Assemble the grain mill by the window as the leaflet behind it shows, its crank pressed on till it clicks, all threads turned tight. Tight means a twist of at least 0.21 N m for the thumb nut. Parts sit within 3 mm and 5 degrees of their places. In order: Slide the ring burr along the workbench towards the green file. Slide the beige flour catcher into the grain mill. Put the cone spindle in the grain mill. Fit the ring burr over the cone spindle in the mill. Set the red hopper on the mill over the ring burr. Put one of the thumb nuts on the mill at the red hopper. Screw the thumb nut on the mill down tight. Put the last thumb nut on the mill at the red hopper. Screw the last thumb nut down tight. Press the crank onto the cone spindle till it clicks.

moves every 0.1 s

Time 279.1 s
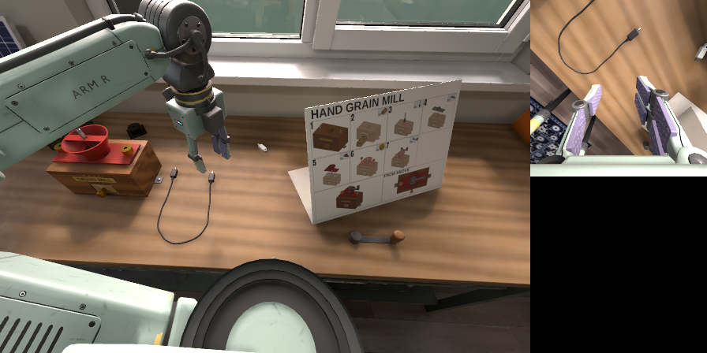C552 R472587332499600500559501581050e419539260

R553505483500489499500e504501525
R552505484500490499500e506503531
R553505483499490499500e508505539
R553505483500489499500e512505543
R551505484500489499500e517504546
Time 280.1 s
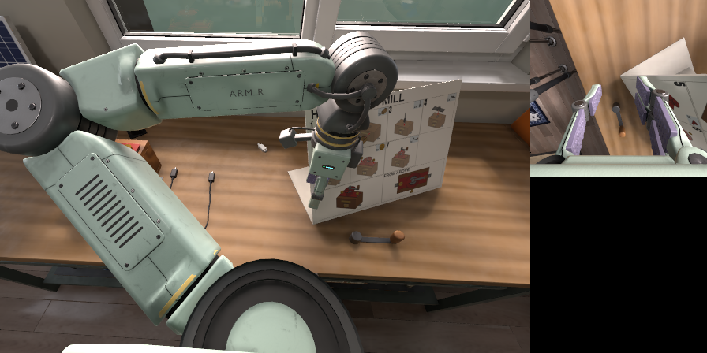C552 R529593314499600500524500597050e440540306

R552507483500489499500e550505546
R550510484500490499500e552508541
R544519486500491499500e548506532
R535529490500493499500e540512525
R523536493500495499500e528523521
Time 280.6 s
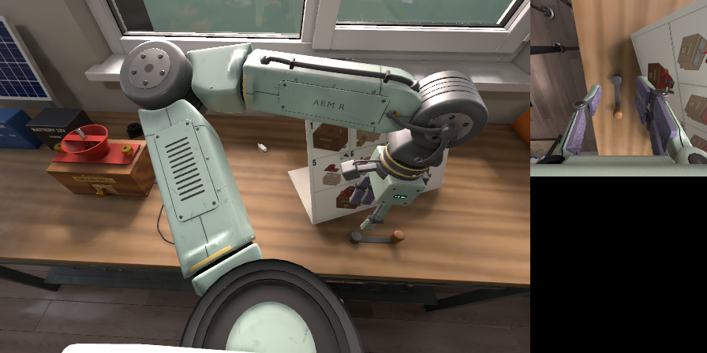C552 R552600306499600500508500600050e466544327

R513539496500497499500e517524515
R506532498e506518509
R502521500
R500510500
hold
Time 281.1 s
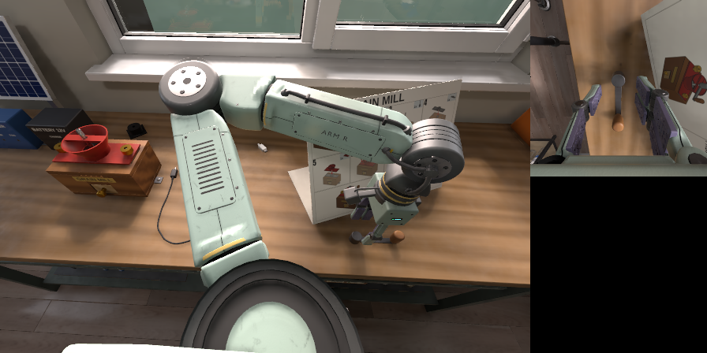C552 R557616304500600500504500600050e471552332

hold
hold
R499506501
R499514501
R500524500
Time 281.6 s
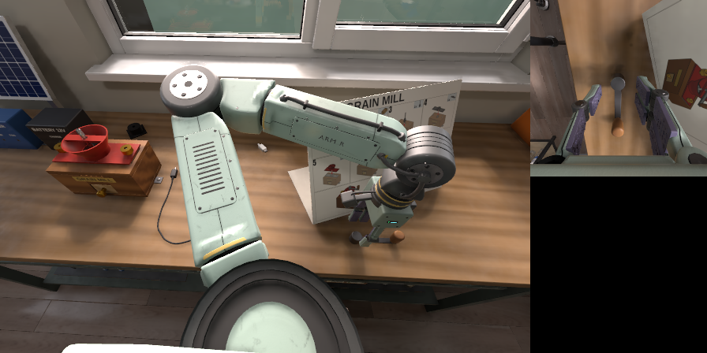C552 R557619305500600500504500600050e471554332

R500528500
R500524500e501509503
R500516499e503503501
R500507499e500502501
R500502500
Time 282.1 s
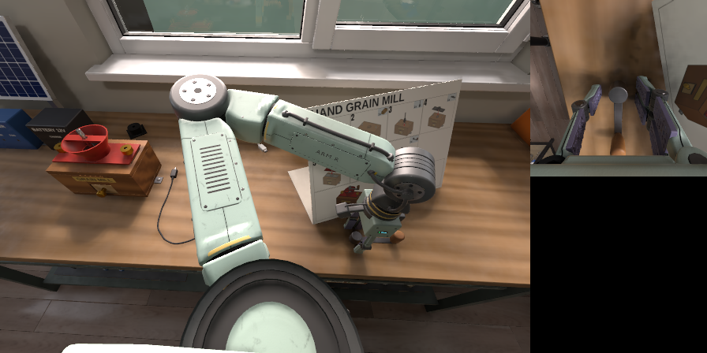C552 R557629305500600500504500600050e472558333

hold
R500500500500500500460
hold
hold
hold
hold
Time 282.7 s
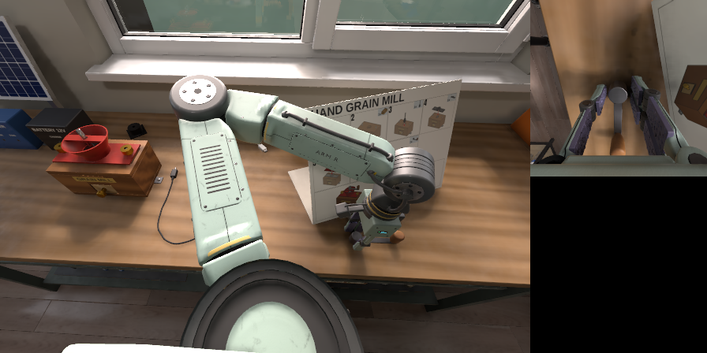C552 R557629305500600500504500600036e472558333

hold
hold
hold
hold
hold
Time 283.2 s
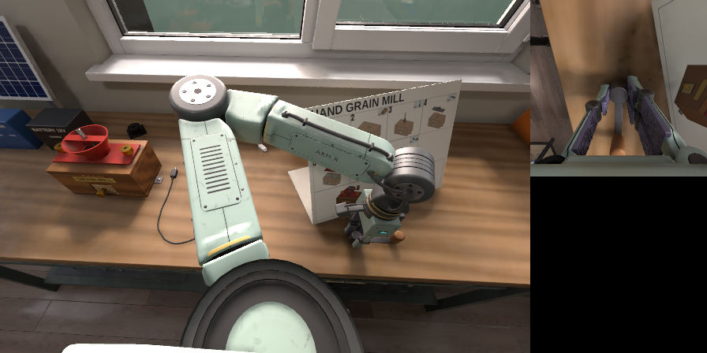C552 R557629305500600500504500600024e472558333

hold
hold
R500493500
R499484500
R496470501
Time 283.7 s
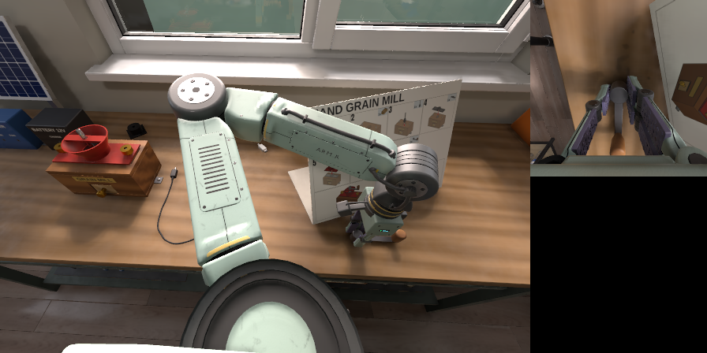C552 R557626304500600500504500600024e471557333

R490458503
R480456506e473483484
R470460509e462488479
R460470511e454499475
R453480513e449508471
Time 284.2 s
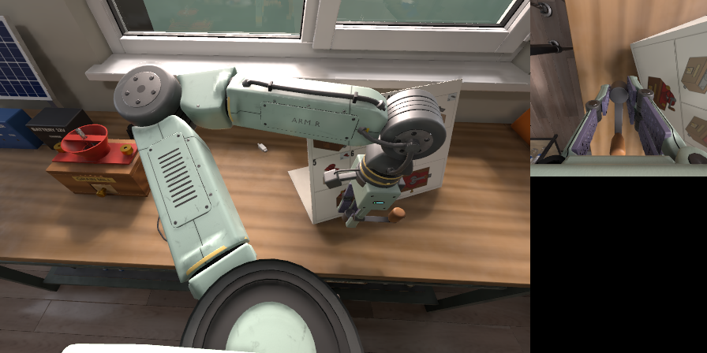C552 R544605308501600500504500600024e455551324

R449486515e448513466
R449489515e451513462
R448490515e452501452
R447490515e457497448
R447489515e462493444
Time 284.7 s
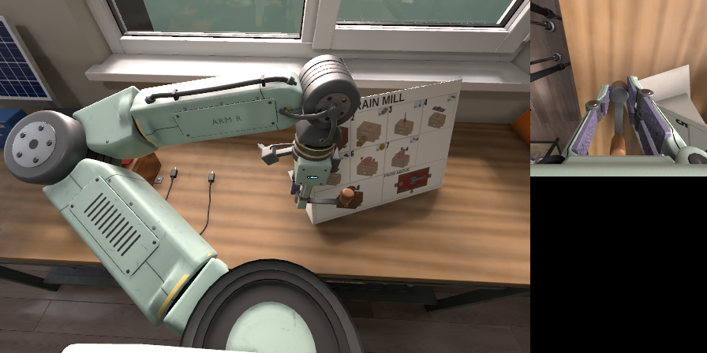C552 R517599316500600500504500600024e429555301

R448489514e470489443
R448489515e475490445
R448489515e482492450
R448490515e487493454
R448490515500499500500e491490456
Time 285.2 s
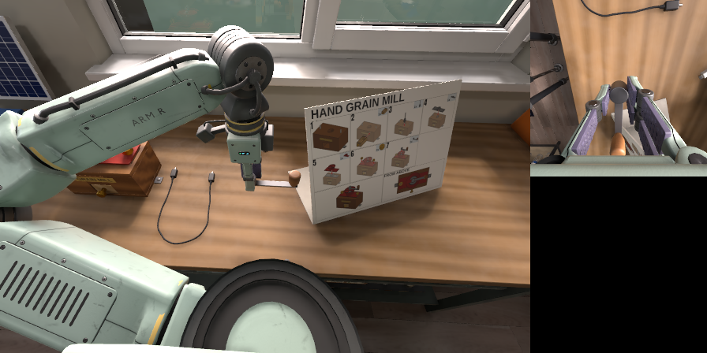C552 R489593324500600500504500600024e417551272

R449489515e495490463
R450489515e496497473
R448490515e498496476
R448490515e501490479
R449489515e501493486
